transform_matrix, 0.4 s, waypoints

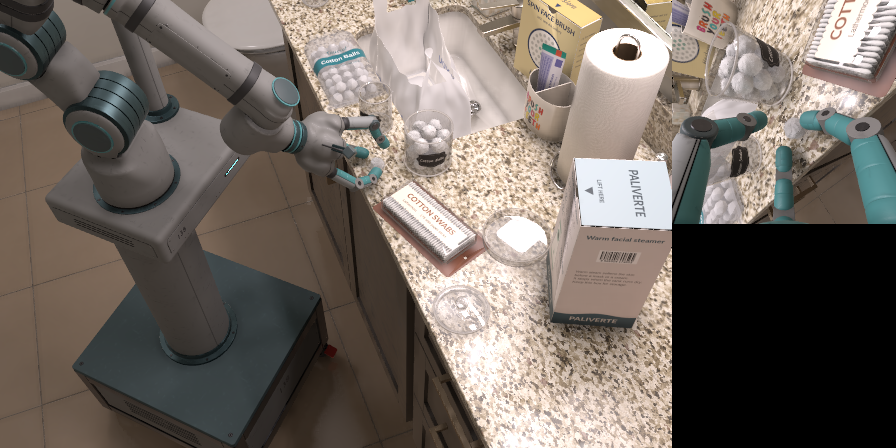R 428 223 39, 51 59 -63, -41 -48 -78, 45, tips 0 -33 179, 28 16 179, -28 16 179. Camera 858 -627 1036, -33 53 -78, 89 44 -8
matrix: 0.758 -0.410 0.507 0.428 -0.652 -0.477 0.589 0.223 0.000 -0.777 -0.629 0.039; gripper: 0.045; thumb: 0.000 -0.033 0.179; index: 0.028 0.016 0.179; middle: -0.028 0.016 0.179

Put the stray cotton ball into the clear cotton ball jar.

matrix: 0.758 -0.410 0.508 0.434 -0.653 -0.476 0.589 0.229 0.001 -0.778 -0.628 0.031; index: 0.028 0.016 0.178; middle: -0.027 0.016 0.178
